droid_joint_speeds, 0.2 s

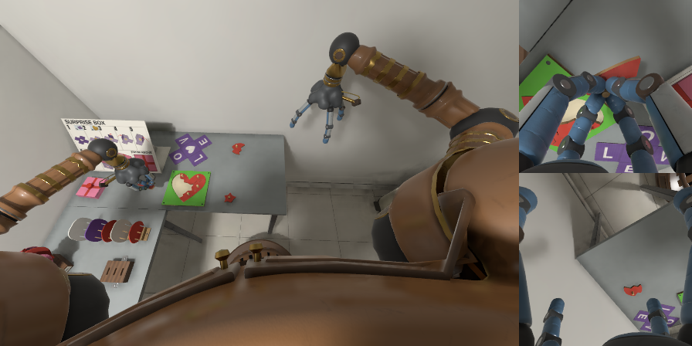R joints 67 79 -85 113 82 -99 -45, 611 -370 1130, 0 0 -100, 0 100 0, 195, tips 0 -110 179, 109 0 179, 0 109 179, -109 0 179. L joints 76 74 -110 102 69 -75 -68, 583 471 893, 1 0 -100, 18 98 0, 8, tips 0 14 179, 14 1 179, 0 -14 179, -14 0 179. Torso joints 459. Base. Camera 101 -12 1686, 47 -10 -88, -19 -98 0

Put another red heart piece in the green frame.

[0.00, 0.00, 0.00, 0.00, 0.00, 0.00, 0.00, 0.00, 0.000, 0.000, 0.000, 0.000, 0.000, 0.000, 0.000, 0.000, 0.000, 0.000, 0.000, 0.000, -0.18, 0.03, -0.16, 0.35, -0.10, -0.01, -0.46, 1.00, 0.000, 0.000, 0.000, 0.000, 0.000, 0.000, 0.000, 0.000, 0.000, 0.000, 0.000, 0.000, -0.002, 0.000, 0.000, 0.00]
